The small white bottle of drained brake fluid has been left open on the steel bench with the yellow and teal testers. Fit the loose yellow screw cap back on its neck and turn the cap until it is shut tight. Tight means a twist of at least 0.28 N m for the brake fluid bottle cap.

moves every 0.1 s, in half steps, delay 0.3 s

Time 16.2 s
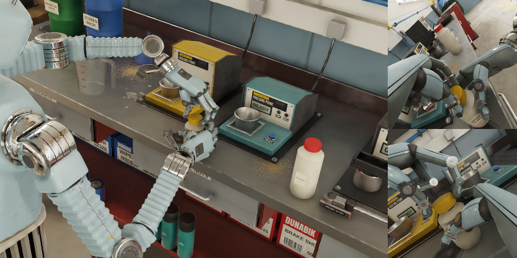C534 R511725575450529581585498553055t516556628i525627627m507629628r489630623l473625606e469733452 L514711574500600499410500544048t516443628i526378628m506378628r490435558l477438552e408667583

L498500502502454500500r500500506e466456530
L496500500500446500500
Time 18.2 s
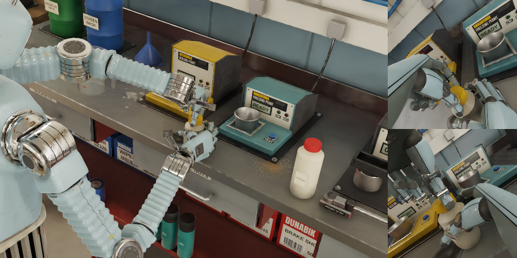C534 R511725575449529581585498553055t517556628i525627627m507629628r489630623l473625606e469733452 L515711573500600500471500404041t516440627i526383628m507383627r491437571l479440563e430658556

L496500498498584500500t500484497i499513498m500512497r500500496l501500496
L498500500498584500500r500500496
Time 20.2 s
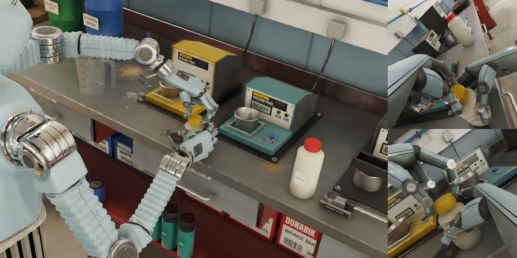C534 R511725575452530582586498551055t517555628i525626627m507628627r489630623l473624606e467734454 L514712575500600501403500525037t517437627i525383628m506385628r490436558l478438551e404664586

Li500493500m500490500r500501505l500500504
Li500498499m500495499r500501510l501501504
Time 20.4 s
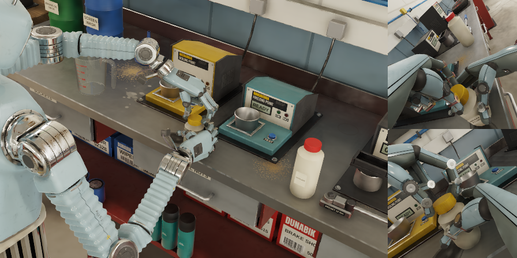C534 R511725575452530582586497551055t516555628i525626627m507628627r489630623l473625606e467734453 L514712575500600501403499525040t517439627i525380628m506384628r490437558l478438551e404664587

Lr500500508l502501507
L500498500500490500500i500502500m500501500r500500505l501500504
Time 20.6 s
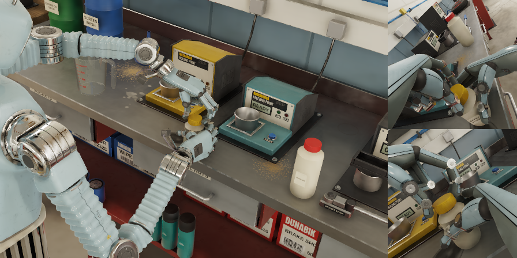C534 R511725575451530582586498552055t516555628i525626627m507628627r489630623l473625606e467734453 L514712575500600501403499525049t517443628i525376628m506378628r491437559l478438552e404664586

L500498500500474500500r500500503l500499503
Rt499515499i499487500m499492499r500496500l500498501 L500500498500460500500r500500503l501500502e490470507
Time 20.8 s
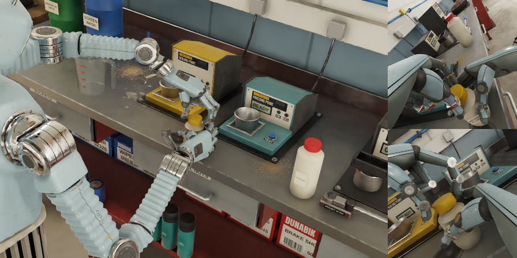C534 R511725575451530582586498552055t516555628i525626627m507628627r489630623l473625606e467734453 L514712575500600501403499526055t516445628i525374628m506374628r491438563l478438555e404664586

L498500498500450500500l501500502e498480502
L500498498500448498500t500495500i500505500m501505500r500499502l501501503
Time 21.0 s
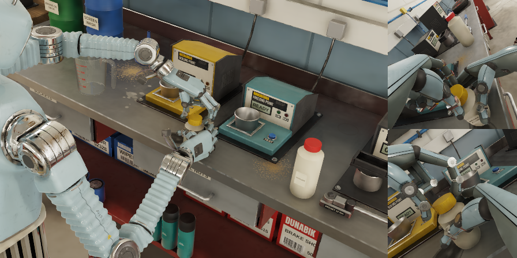C534 R511725575451530582586498552055t516555628i525626627m507628627r489630623l473625606e467734453 L514712575499600501402499520054t516446628i525376627m506375627r491438568l479439559e403662587

L502498498500452498500
L502498498500464500500i500505500m500505500
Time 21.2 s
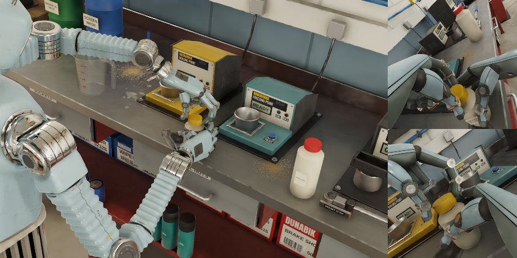C534 R511725575451530582586498552055t516556628i525626627m506628627r489630623l473625606e467734453 L514712575499600501400499508054t516446628i525376627m506375627r491438570l479438560e403660588

L500500500500482500500t500496500i500505500m500505500
Lt500496499i500505500m500505500
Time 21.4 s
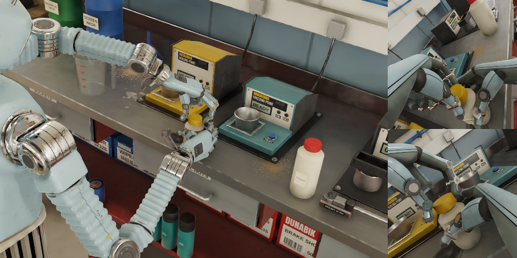C534 R511725575451530582586498552054t516556629i525626628m506628627r489630623l472625607e467734453 L514712575500600500401500487052t516445628i525377628m507376628r491438571l479439561e403659587

Li500499500m500505500
R500500500 L500500500t500501500i500501500m500501500
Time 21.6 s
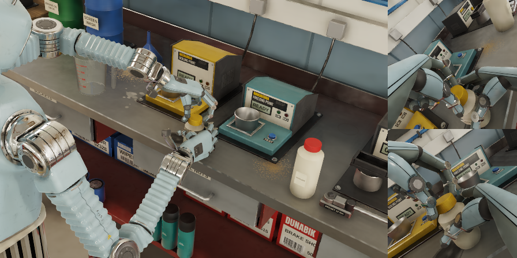C534 R511725575451530582586498552054t516556629i525626628m506628627r489630623l472625607e467734453 L514711574500600500404500473045t516441628i525381628m507380628r491437572l479439563e405658586

Lt500494500i500506499m500505499r499500497l501500498
Lt500488499i499511499m499509498r500501496l501500496
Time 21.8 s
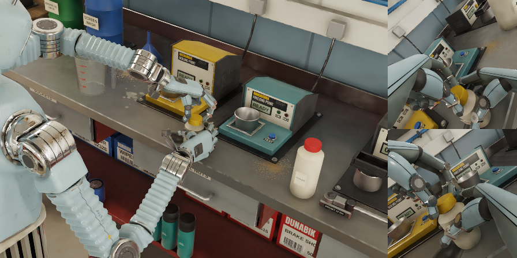C534 R511725575451530582586498552054t516556629i525626628m506628627r489630623l472625607e467734453 L514712574500600500404500471041t516440628i525383628m507383628r491437572l479439563e405658586

L500500500500508500500t501484498i499511498m499510497
L498500500500528500500r500500496l501500496
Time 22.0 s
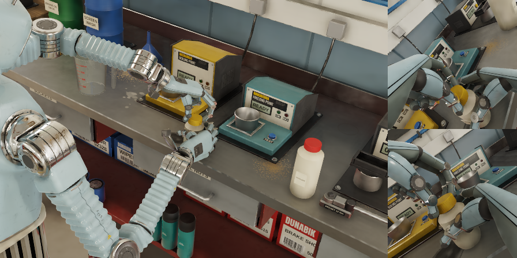C534 R511725575451530582586498552054t516556629i525626628m506628627r489630623l472625607e467734453 L514712574500600500404500471040t516439627i525382628m507384628r491437572l479439563e405658586

L498500500500546500500t501484498i499512499m500510498r500500496l501500497
L498500502500550500500t500483497i499513498m501511497r499500496l501500497
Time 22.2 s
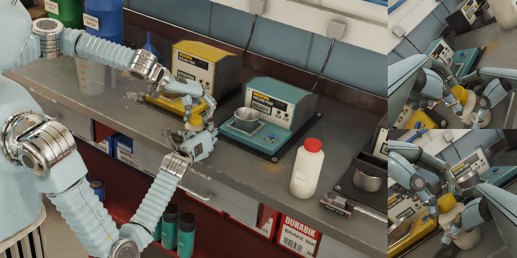C534 R511725575451530582586498552054t516556629i525626628m506628627r489630623l472625607e467734453 L514712574500600500404500471038t516438627i526384627m507385627r491437570l480439561e405658586

L500500500500548500500t498484497i499514498m501511498r499500496l500500497
L500500498498546500500
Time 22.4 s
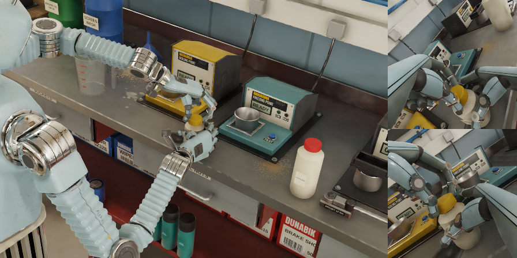C534 R511725575451530582586497552054t516556629i525626628m506628627r489630623l472625607e467734453 L514712574500600501402500481036t517437627i526383627m506386627r491438567l480439558e404659587

L500500496498540500500i499515498m500509498r500500496l500500497
hold
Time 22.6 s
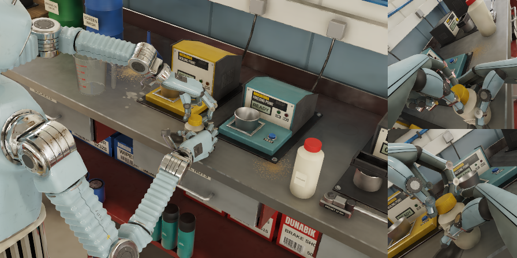C534 R511725575452530582586497551054t516556629i525626628m506628627r489630623l472625607e467734453 L514712575499600501400499499035t519436627i526383628m506386627r491438565l480439556e403659588

L498500492500508500500t498486498i499516498r500499497l500499497
hold
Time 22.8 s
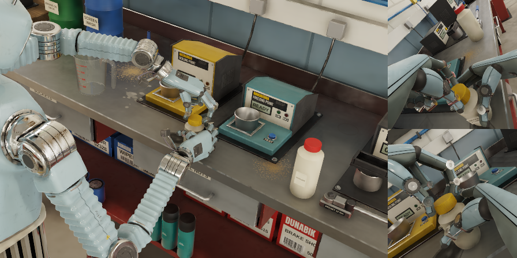C534 R511725574453530583586497551054t515556629i525625628m506628627r489630623l472624607e466734453 L514711576500600501402499519034t518435627i525382628m507388627r491439563l479439554e404664587

hold
L498502494500520500500t497486498i499516497r499498499
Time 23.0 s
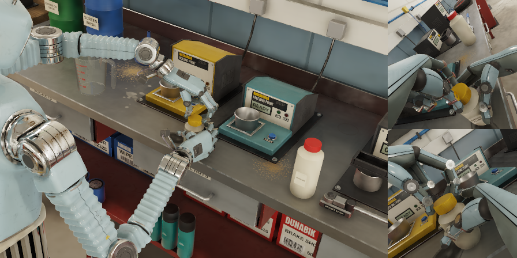C534 R511725574453530583586497550054t515555629i525625628m506628627r489630623l472624607e466735453 L514711576500600501403500523033t518435627i525382628m506389627r491439561l479439553e404664586

L498502494500532500500
L496502492498524500500
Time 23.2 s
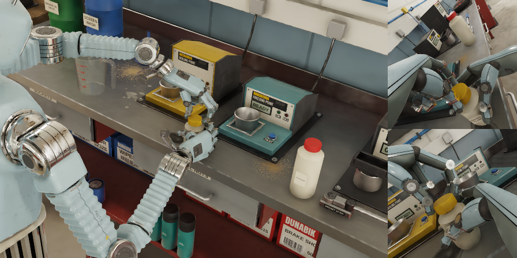C534 R511725574453530583586497550054t515555629i525625628m506628627r489630623l472624607e466735453 L514711575500600501403500523033t518435627i525382628m506389627r491438559l478438551e404664586

L496500492498512502500t500488498r499498499
hold
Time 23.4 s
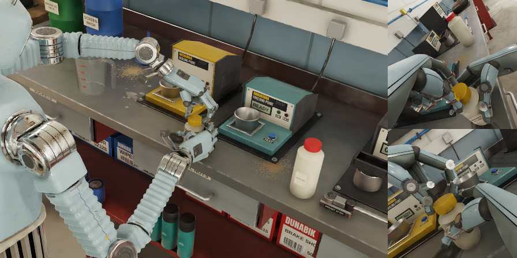C534 R511725574453530583586497550054t515555629i525625628m506628627r489630623l472624607e466735453 L514711576500600501404500528032t517434627i525382628m506390627r491438559l478438551e405665586

hold
L500500500500500500500
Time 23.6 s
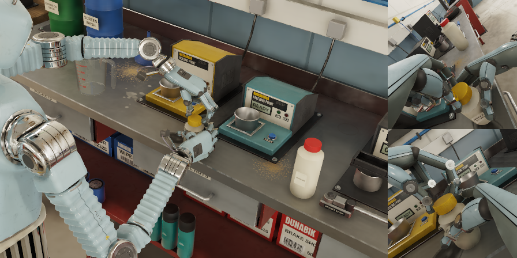C534 R511725574453530583586497550055t515555629i525625628m506628627r489630623l472624607e466735453 L514711576501600501407500536030t516433627i524382628m506391627r490437558l478438551e406667584

hold
hold
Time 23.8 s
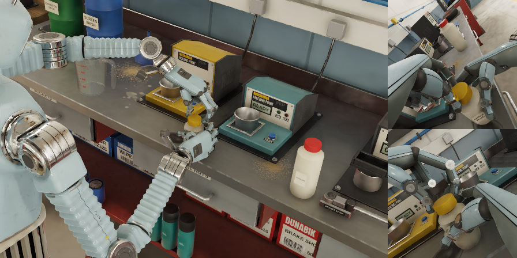C534 R511725574453530583586496550055t515555629i525625628m506628627r489630623l472624607e466735453 L514711576500600501407500537030t516433627i524382628m506391627r490436558l478438551e407667584

hold
L500500500500500500500
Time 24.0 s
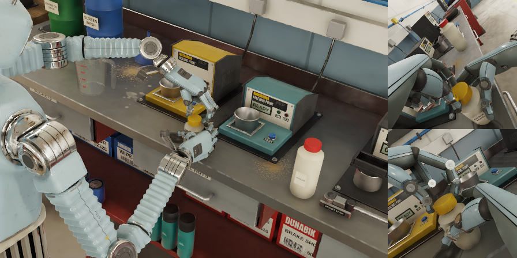C534 R511725574453530583586497550054t515555629i525625628m506628627r489630623l472624607e466734453 L515711576501600501407500536029t516433627i525382628m506392626r490435558l478438551e407667584

hold
Lt501484496i499521496m500506499
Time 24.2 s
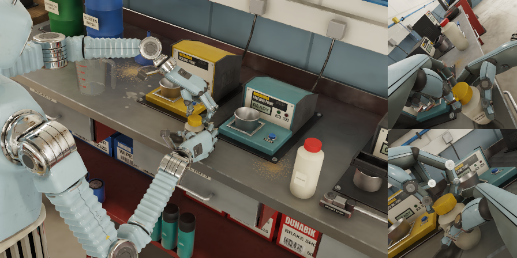C534 R511725574453530583586497551054t515555629i525625628m506628627r489630623l472624607e466734453 L515711576501600501407500536029t516433627i525382628m506392626r490435558l478438551e407667584

hold
Li499517497r501500500l499500500
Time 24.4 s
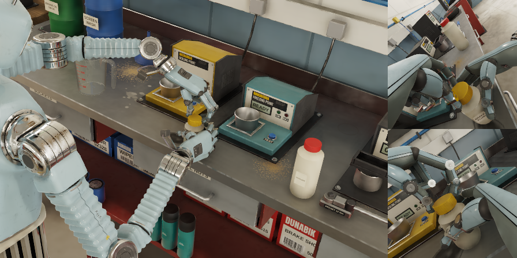C534 R511725574452530583586497551054t515555629i525625628m506628627r489630623l472624607e466734453 L515711577501600501406500535027t515432627i525383627m506394626r490435558l478438551e407667584

Lt501494499i499510499m500501500
Lt500501500i499500500m500497500
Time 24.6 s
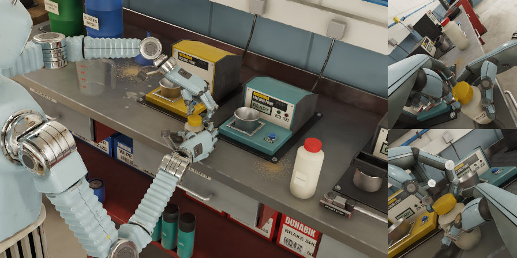C534 R511725574452530582586497551054t515555629i525625628m506628627r489630623l472624607e467734453 L515711577501600501406500535026t515431627i525383627m506395626r490435558l478438551e407667584

Lt500504500i499498500m500495500
Lt500505501i500496500m500494500
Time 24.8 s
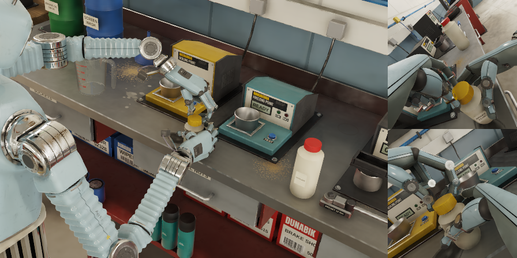C534 R511725574452530582586497551054t515555629i525625628m506628627r489630623l472624607e467734453 L515711577501600501406500535023t514430626i526383627m506398625r490435558l477438551e407667584

Lt501513502i500489500m500484501r500501502l500500502
Lt502516501i500487499m500480501r500501505l502503505
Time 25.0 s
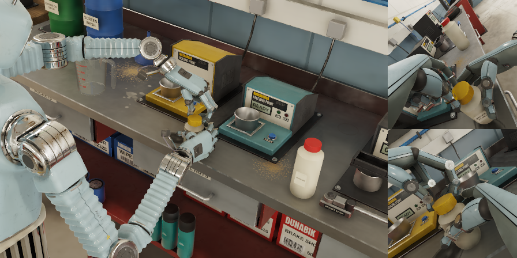C534 R511725574452530582586497551054t515555629i525625628m506628627r489630623l472624607e467734453 L515711577501600501406500535027t514432626i525382628m506396626r491435558l477438551e407667584

Lt502511501i500493500m500484501r501503507l502503506
Lt501503500i500502500m500495501r500501508l501501506
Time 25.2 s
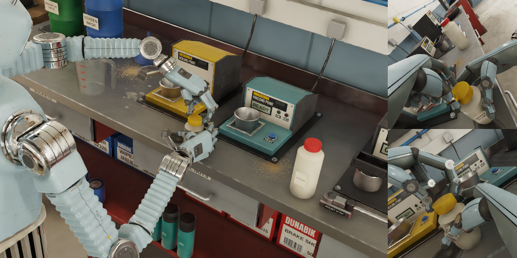C534 R511725574452530582586497551054t515555629i525625628m506628627r489630623l472624607e467734453 L515711577501600501407500536031t514434626i525380628m506393626r491435558l477438551e407667584

L498500496500494502500t500499500i500507500r500500505l501499504
L495500490498480502500r499499505l501499504
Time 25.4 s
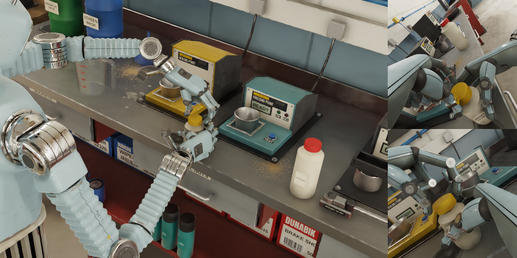C534 R511725575452530582586497551054t515556629i524625628m506628627r489630623l472624607e467734453 L515711576501600501407500536051t515444628i525372628m506381627r491436560l477439553e407667584

L493498490500462500500t500499500
Rt501515498r500496501l500499500 L494500494500448500500r499500503l501499502e477460519
